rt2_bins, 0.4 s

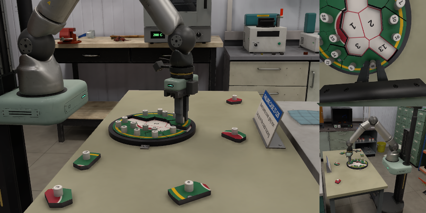R 527 -129 43, 0 0 -100, 47 88 0, 16. Base. Camera 599 -1070 354, -14 95 -28, 99 14 -2

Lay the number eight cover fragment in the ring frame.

0 130 125 120 128 128 128 255 128 128 128
